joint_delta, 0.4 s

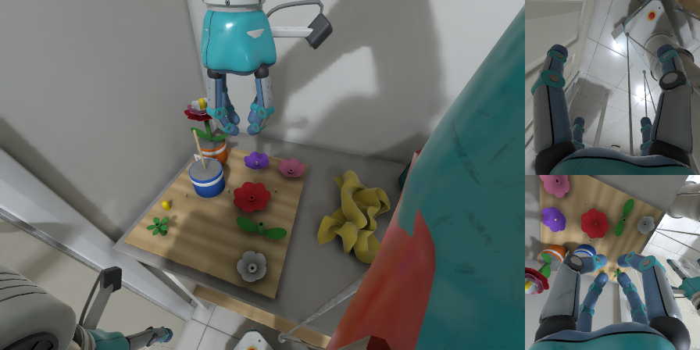R joints 53 60 -60 133 74 -93 -10, 320 -226 275, 0 0 -100, 0 100 0, 23, tips 0 -19 123, 18 0 123, 0 18 123, -18 0 123. L joints 20 11 -62 102 21 -110 164, 248 84 74, -3 18 -98, 8 -98 -18, 126, tips 0 73 123, 73 0 123, 0 -73 123, -73 0 123. Torso joints 612. Base. Head -48 46. Camera 130 -59 427, 47 -51 -72, -74 -67 0

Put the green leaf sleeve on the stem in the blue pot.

R418452421459355555496501t500500500i500500500m500500500r500500500 L500499500499500500500500 B500500500
